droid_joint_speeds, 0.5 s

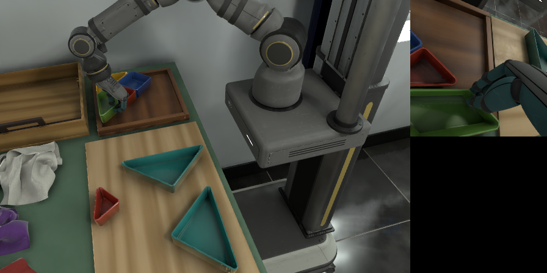R joints 37 54 33 73 -21 76 -144, 499 -134 832, 23 -25 -94, -73 59 -34, 0, tips 13 33 105, 19 46 106, 6 45 105. Torso joints 516. Base. Camera 473 723 1486, -20 -70 -69, -96 28 0

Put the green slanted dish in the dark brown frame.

[-0.01, 0.04, -0.01, -0.01, -0.01, -0.03, 0.00, 1.00, 0.000, 0.000, 0.000, 0.000, 0.000, 0.000, 0.000, -0.002, -0.002, 0.000, 0.000, 0.000, 0.000]
